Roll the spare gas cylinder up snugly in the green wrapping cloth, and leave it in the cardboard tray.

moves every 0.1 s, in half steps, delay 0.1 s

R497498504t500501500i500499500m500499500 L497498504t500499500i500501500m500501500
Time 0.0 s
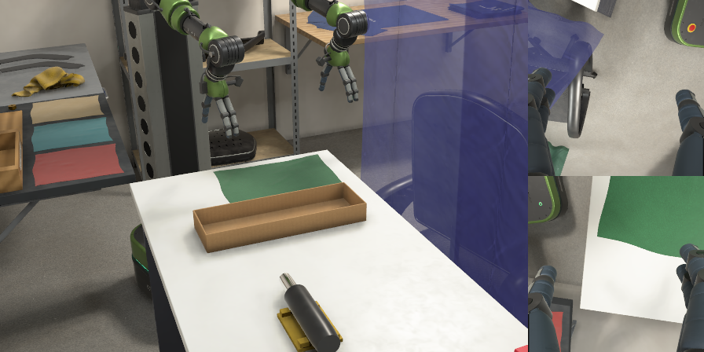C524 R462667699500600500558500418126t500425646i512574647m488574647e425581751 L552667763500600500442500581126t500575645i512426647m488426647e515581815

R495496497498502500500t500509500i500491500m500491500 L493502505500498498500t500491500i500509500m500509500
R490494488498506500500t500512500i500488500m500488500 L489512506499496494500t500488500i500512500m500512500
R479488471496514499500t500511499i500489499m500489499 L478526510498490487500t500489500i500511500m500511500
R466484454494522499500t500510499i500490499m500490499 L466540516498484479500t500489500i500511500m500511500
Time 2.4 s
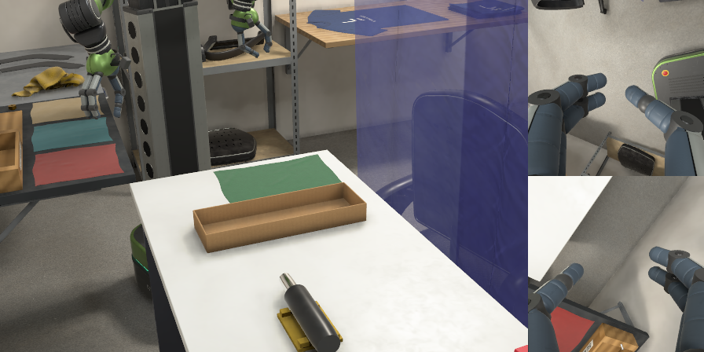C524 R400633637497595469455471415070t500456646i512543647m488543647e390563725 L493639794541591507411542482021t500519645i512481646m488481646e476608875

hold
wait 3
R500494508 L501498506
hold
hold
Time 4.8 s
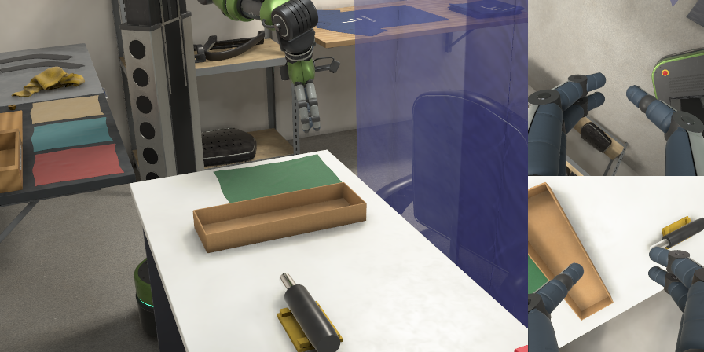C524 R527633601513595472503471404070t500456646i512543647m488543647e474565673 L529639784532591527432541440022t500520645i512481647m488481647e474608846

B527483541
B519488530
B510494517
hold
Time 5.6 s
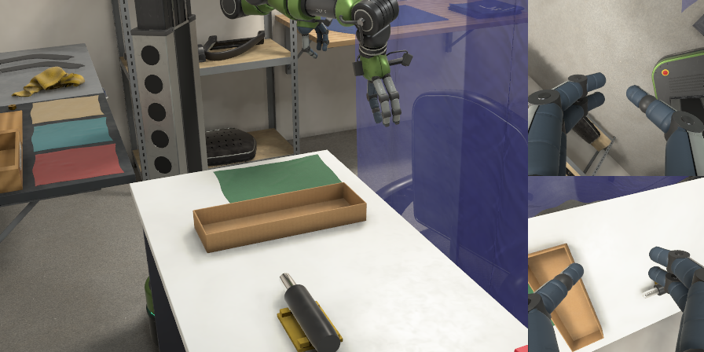C524 R562632604517595474516471406070t500456646i512543647m488543647e500565668 L539639785528591531441541431022t500520645i512481647m488481647e476608838

hold
hold
hold
hold
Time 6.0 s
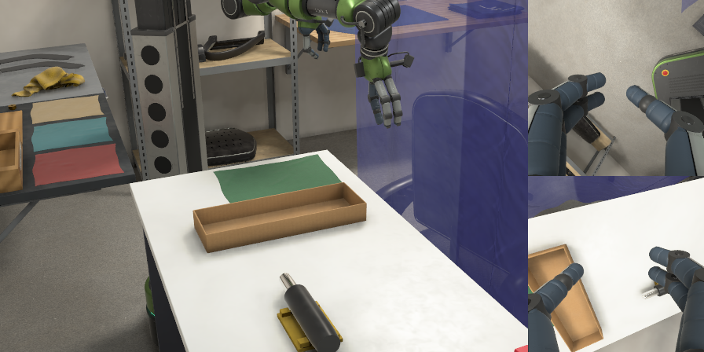C524 R563633603517595474516471406070t500456646i512543647m488543647e500565667 L540639784528591531441541431022t500520645i512481647m488481647e476608838

hold
hold
hold
R496490491498504498500
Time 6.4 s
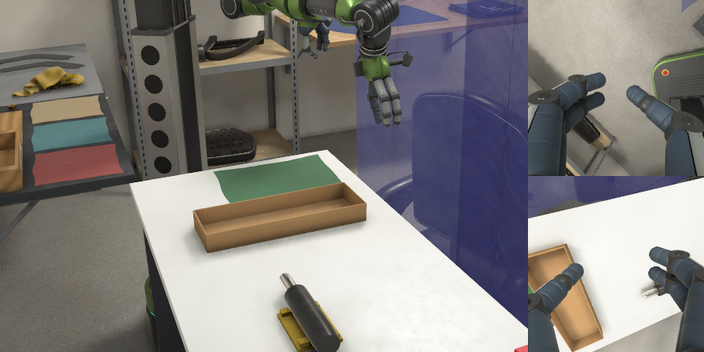C524 R562632604517595474516471406070t500456646i512543647m488543647e500565667 L539639785528591531441541431022t500520645i512481647m488481647e476608838

R488480477499508496500
R479460453497516493500
R469444430496524489500
R459428410493532484500
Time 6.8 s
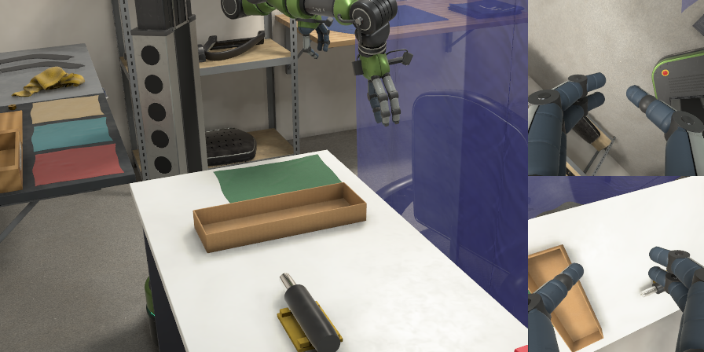C524 R561630599518595472511470405070t500456646i512543647m488543647e499564665 L539639785528591531441541431022t500520645i512481647m488481647e476608838

R450418394492538480500
R446412387490542478500
R444408384488542477500
R442406386489542475500
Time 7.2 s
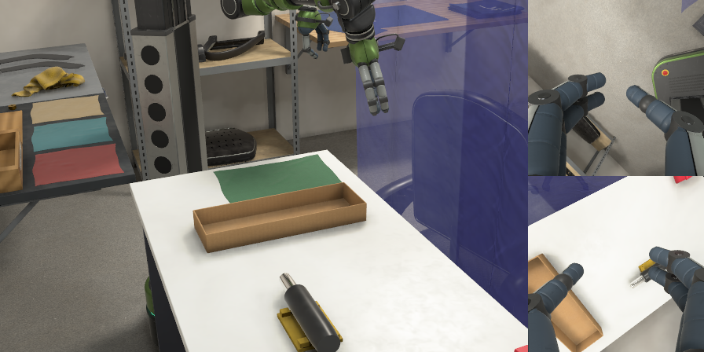C524 R554617581521591465488467407070t500456646i512543647m488543647e493559658 L539639785528591531441541431022t500520645i512481647m488481647e476608838

R441406388487542473500
R439406390486544471500
R438404391484544468500
R438404393482544468500
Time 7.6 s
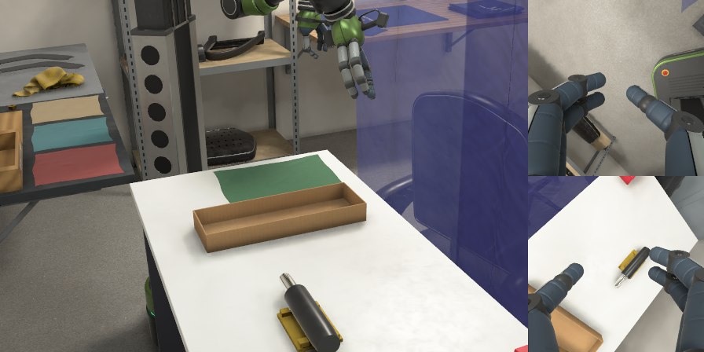C524 R544601561524585453459464416070t500456646i512543647m488543647e486553650 L539639785528591531441541431022t500520645i512481647m488481647e476608838

R438402393481544465500
R438402395481544465500
R437400397479544463500
R436398401477544461500
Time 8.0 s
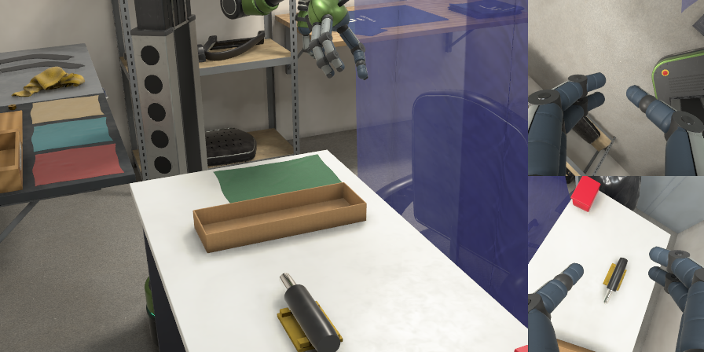C524 R534584541525574438432468434070t500456646i512543647m488543647e478548645 L539639785528591531441541431022t500520645i512481647m488481647e476608838

R436400405476546458500
R438406414477542461500
R443418427478538467500
R456436446483528474500
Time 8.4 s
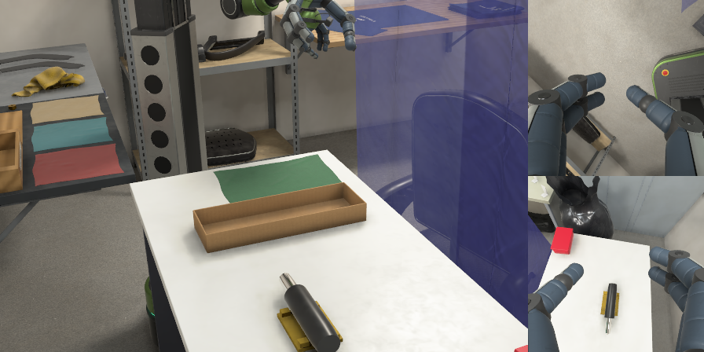C524 R523567523522560423411480459070t500456646i512543647m488543647e472544642 L539639785528591531441541431022t500520645i512481647m488481647e476608838

R468456465488520481500
R483476484492512490500
R493488496
hold
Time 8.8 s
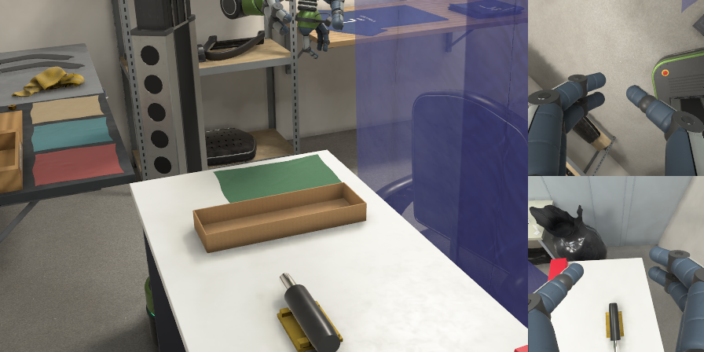C524 R517558514518551416404489474070t500456646i512543647m488543647e470542640 L539639785528591531441541431022t500520645i512481647m488481647e476608838

hold
hold
R499498506 L497502504
R499506506e500504498 L497508504e502508498
R499516506e500514498 L497518504e502520498
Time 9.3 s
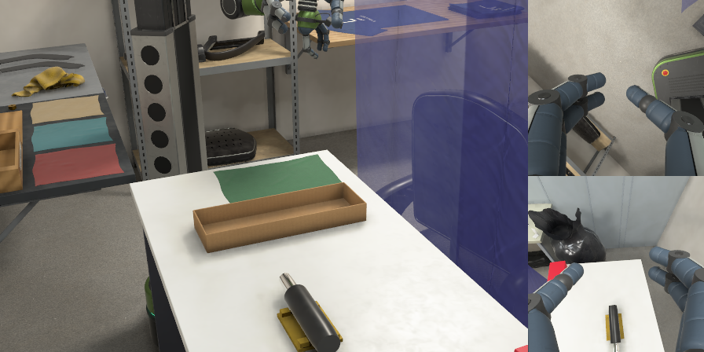C524 R516558514517550415404489475070t500456646i512543647m488543647e470542640 L539639785528591531441541431022t500520645i512481647m488481647e476608838

R497528504e500526498 L500530502e503534496
R497538504e500538498 L500540502e503544496
R497548504e500546498 L500550502e502550498
R499558504e500552500 L500560502e500552500
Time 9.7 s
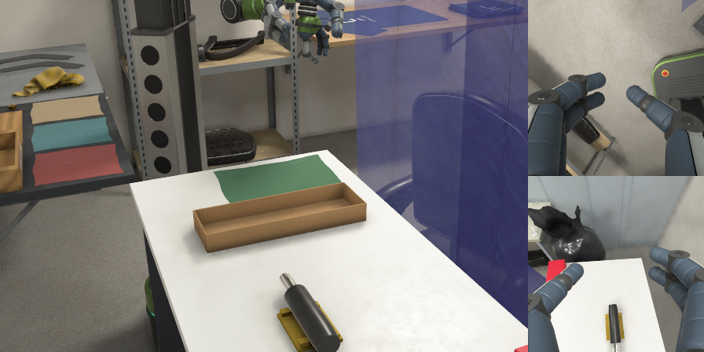C524 R516563514517550415404489475070t500456646i512543647m488543647e470547640 L539644785528591531441541431022t500520645i512481647m488481647e476613838

R499560506e500552500 L497564504e500552502
R499556506e500550500 L497560504e500552500
R497550505e500548498 L497554504e500552498
R497548504e500546498 L500550502e502552498
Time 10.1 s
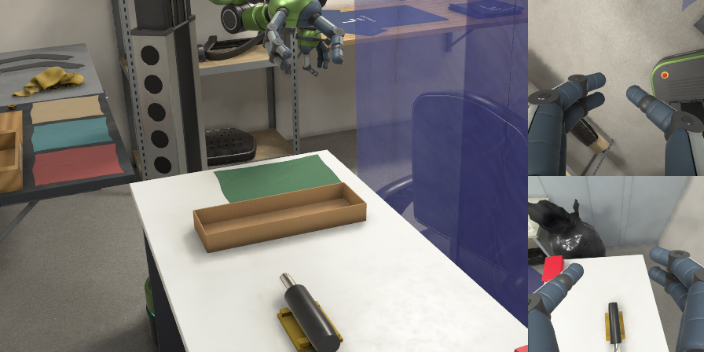C524 R517573514517550415404489475070t500456646i512543647m488543647e470557641 L539655785528591531441542431022t500520645i512481647m488481647e475622838

R497546504e500544498 L500548502e503552496
R499546504e500546498 L500550502e503552496
R499548504e500548498 L500552502e502552498
R499548506e500548498 L497550504e502552498
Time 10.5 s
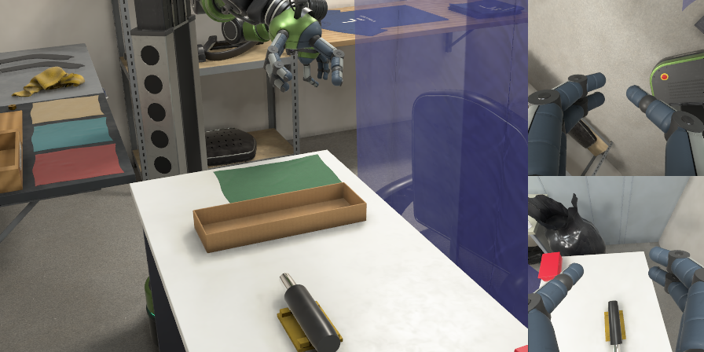C524 R516582514517550415404489475070t500456646i512543647m488543647e470566641 L539664785528591531441541431022t500520645i512481647m488481647e476631838

R497550505e500548498 L497550504e502552498
R497548505e500546498 L497548504e502552498
R497548504e500546498 L500550502e502552498
R499544504e500544498 L500548502e503552496
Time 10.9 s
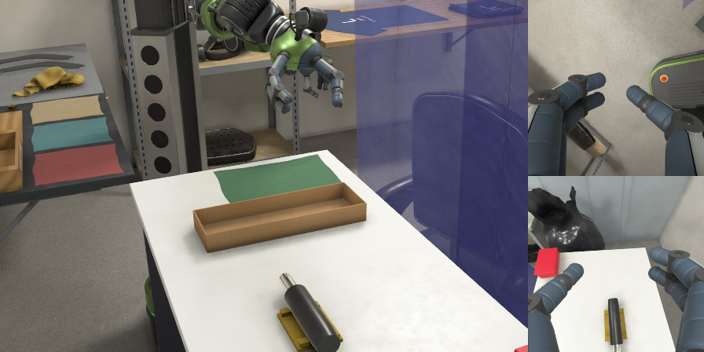C524 R516592514517550415404489475070t500456646i512543647m488543647e470575641 L539673785528591531441541431022t500520645i512481647m488481647e475640838

R499546504e500546498 L500550502e503552496
R499546504e500546498 L500550502e502552498
R497550504e500548498 L500552502e502552498
R497548504e500548498 L498550502e502552498
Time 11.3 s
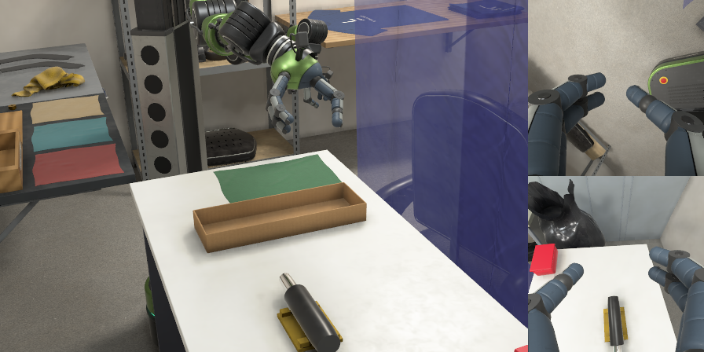C524 R517600514517550415404489475070t500456646i512543647m488543647e470584641 L539682785528591531441541431022t500520645i512481647m488481647e476649838

R497550504e500548498 L498552502e502552498
R499550504e500548498 L498552502e502552498
R499550504e500548498 L499552504e502552498
R499546506e500548498 L499548504e502552498
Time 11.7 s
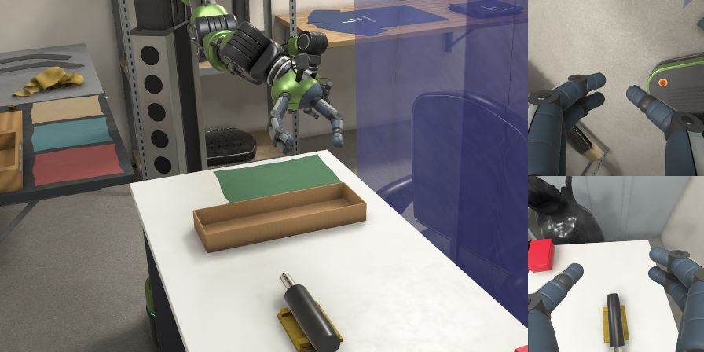C524 R516610514517550415404489475070t500456646i512543647m488543647e470593641 L539691785528591531441541431022t500520645i512481647m488481647e476658838

R497540505e500546498 L499542504e503552496
R497530504e500540498 L500534502e505548495
R497520504e500526498 L500524502e505534495
hold
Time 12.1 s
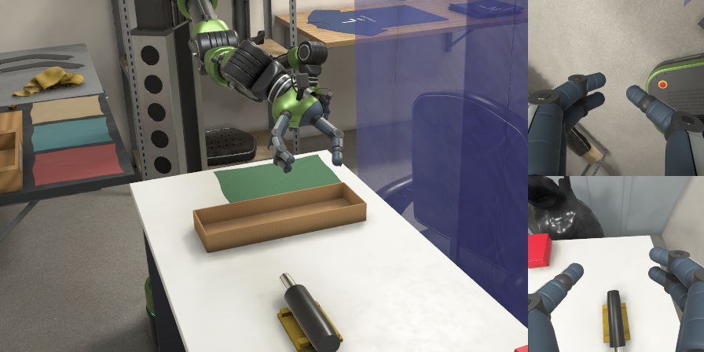C524 R516618514517550415404489475070t500456646i512543647m488543647e470602640 L539699785528591531441541431022t500520645i512481647m488481647e476667838

hold
L498500502
hold
hold
hold
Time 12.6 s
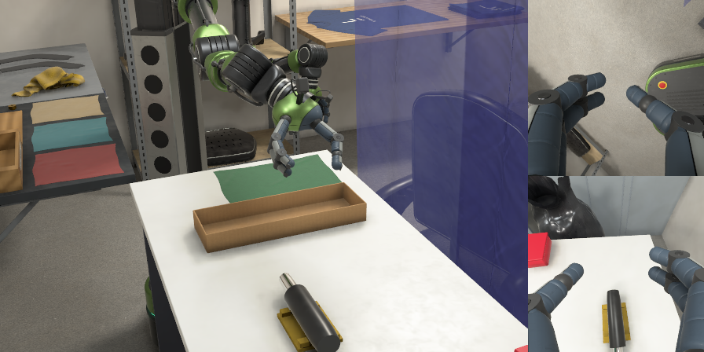C524 R516619514517550415404489475070t500456646i512543647m488543647e470603640 L539700785528591531441541431022t500520645i512481647m488481647e476669838

L500502502
R499502504e500502498 L500506502e502506498
R499512504e500512498 L500514502e502516498
R499524504e500524498 L500526502e502528498
R499536504e500534498 L500536502e502538498
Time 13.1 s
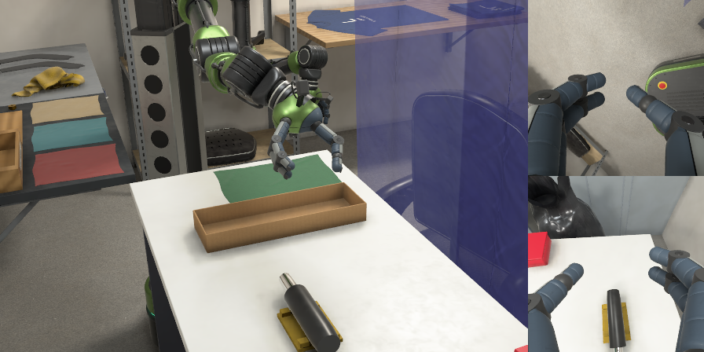C524 R516620514517550415404489475070t500456646i512543647m488543647e470604640 L539702785528591531441541431022t500520645i512481647m488481647e476670838

R497546504e500542500 L500548502e500546500
R497556504e500548500 L498558502e500550502
R497558504e500552500 L497562504e498552502
R499556504e500552500 L498560502e500552500
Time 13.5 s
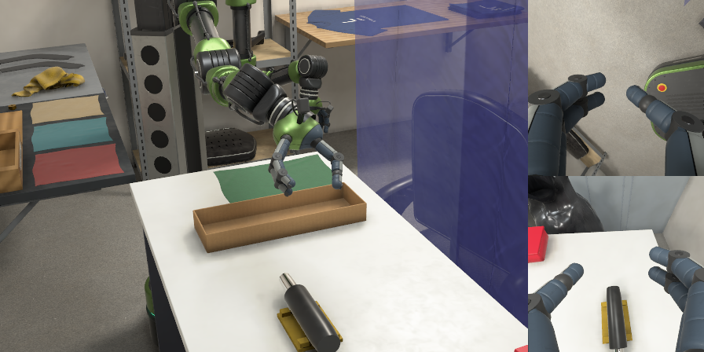C524 R516629514517550415404489475070t500456646i512543647m488543647e470612640 L539711785528591531441541431022t500520645i512481647m488481647e476677838

R499552504e500550500 L500554502e500552498
R499550504e500548498 L500552502e502552498
R497550504e500548498 L500550502e502552498
R497546504e500548498 L500548502e502552498
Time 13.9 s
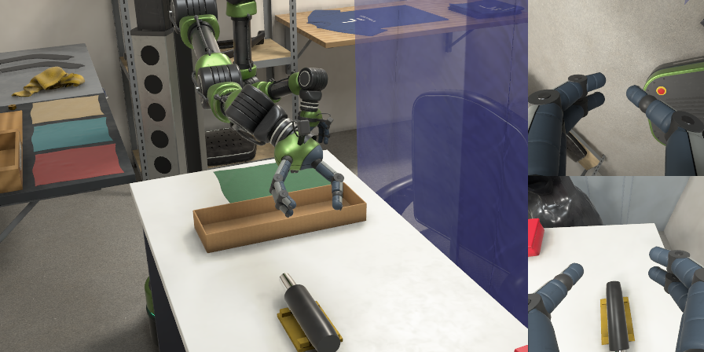C524 R517639514517550415404489475070t500456646i512543647m488543647e470621641 L539720785528591531441542431022t500520645i512481647m488481647e476686838

R497546504e500548498 L500550502e502552498
R499546504e500548498 L500548502e502552498
R499548504e500548498 L498552502e500552498
R499546504e500548498 L498550502e502552498
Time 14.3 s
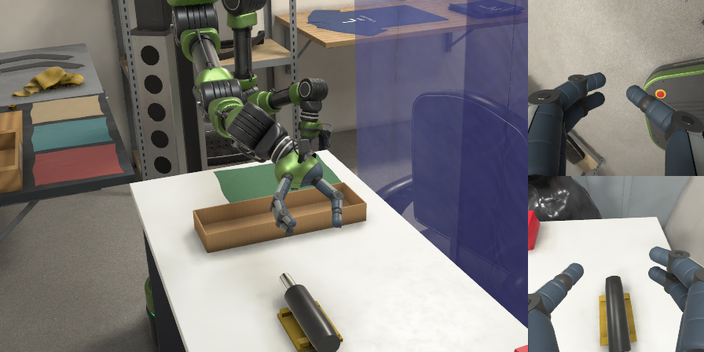C524 R516648514517550415404489475070t500456646i512543647m488543647e470630641 L539729785528591531441541431022t500520645i512481647m488481647e476695838

R499548504e500548498 L498552502e500552498
R497550504e500548498 L500552502e500552498
R497548504e500548498 L500550502e502552498
R497550504e500548498 L500552502e500552498
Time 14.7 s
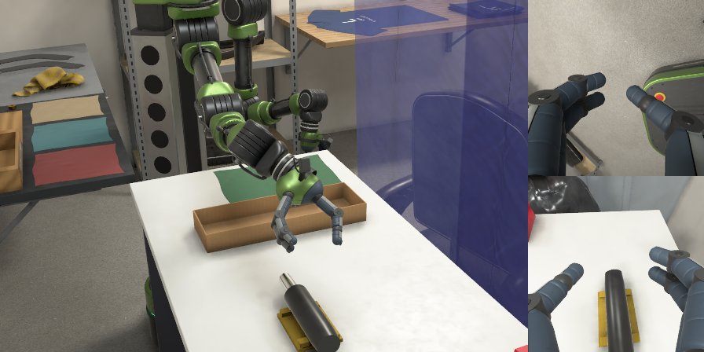C524 R516657514517550415404489475070t500456646i512543647m488543647e470639641 L539739785528591531441541431022t500520645i512481647m488481647e476704838

R499548504e500548498 L500550502e500552498
R499548504e500548498 L500550502e502552498
R499548504e500548498 L500550502e502552498
R499546504e500546498 L500548502e502552498
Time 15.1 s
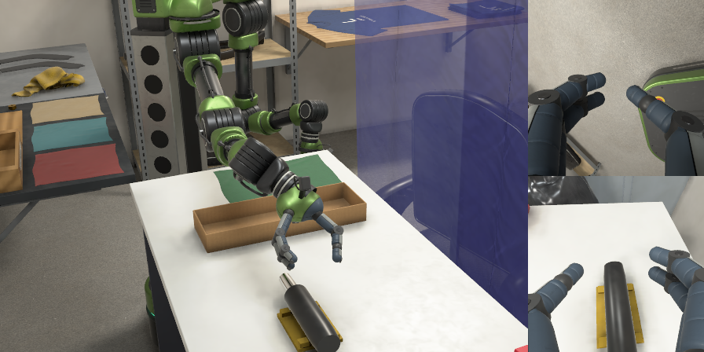C524 R516666514517550415404489475070t500456646i512543647m488543647e470648641 L539748785528591531441541431022t500520645i512481647m488481647e476713838

R500548502e500546498 L498550502e500550498
R500546502e500546498 L498550502e500550498
R497544504e500546498 L498548502e502552498
R497536504e500546498 L500540502e505552497
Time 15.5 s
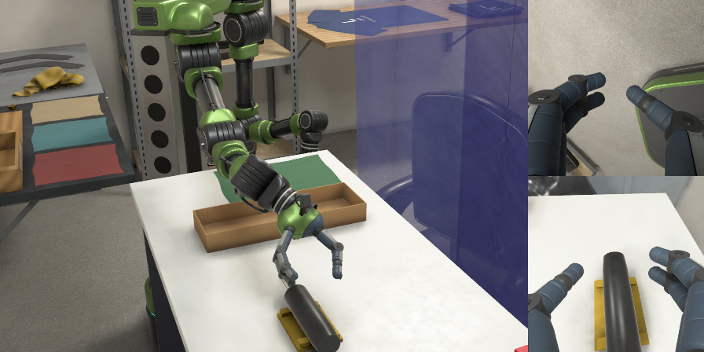C524 R516675514517550415404489475070t500456646i512543647m488543647e470657640 L539756785528591531441541431022t500520645i512481647m488481647e476722838

R497526504e500536498 L500528502e505542495
R499514504e500520498 L500518502e503526496
R499504504
hold
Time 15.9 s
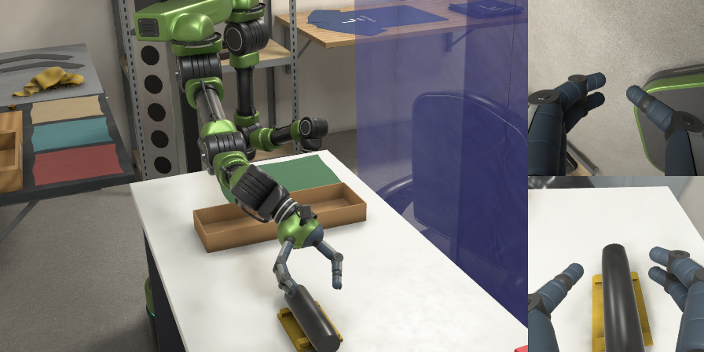C524 R516680514517550415404489475070t500456646i512543647m488543647e470664640 L539761785528591531441541431022t500520645i512481647m488481647e476730838

hold
hold
R496506507506500501500 L500500500
R493514513514498503500
R492524521524496505500
